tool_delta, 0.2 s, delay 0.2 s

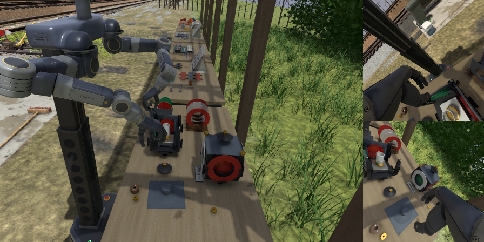R -97 541 788, 0 100 0, 88 0 47, 58, tips 15 10 124, 24 83 125, 6 83 125, -10 40 66, -21 39 59. L -139 577 1171, 12 99 -2, 99 -12 -1, 15, tips 15 -32 125, 23 -62 125, 6 -62 125, -10 -41 66, -22 -39 59. Base. Camera 841, 2 48 87, 100 -5 0

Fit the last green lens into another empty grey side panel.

R505503498500499500499t500500500i500500500m500500500r500500500l500500500 L506500500500499500501t500500500i501501500m500500500r500500500l500500499 B502580499
